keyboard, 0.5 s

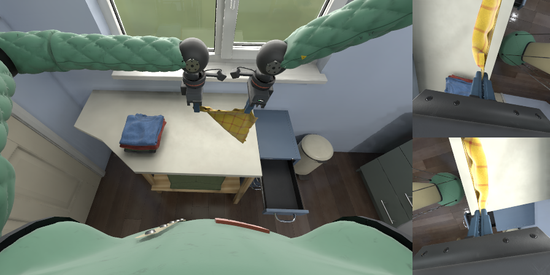R 152 496 434, -13 99 1, 4 -1 100, 2. L -34 497 440, 1 100 0, -4 0 -100, 2. Base. Head 0 57. Camera 1638, 0 85 53, 100 0 0

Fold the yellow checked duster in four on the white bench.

R> d6 f2 s1 j18 L> d3 x2 B 0 0 0.1
